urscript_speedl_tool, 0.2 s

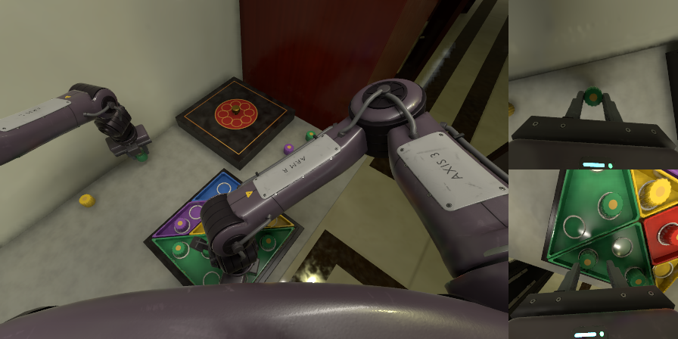R -34 628 104, -1 100 0, 22 1 97, 50. L -391 637 479, -13 97 22, 85 0 53, 35. Base. Camera 1498, 0 84 54, 100 0 0

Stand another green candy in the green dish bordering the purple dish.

speedl(in_tool([-0.033, 0.214, -0.003, -0.01, 0.12, 0.08]), a=5) # right
rq_move(140) # right
speedl(in_tool([-0.200, 0.013, -0.126, -0.26, 0.00, 0.97]), a=5) # left
rq_move(181) # left
set_base([0.000, 0.000, 0.00])
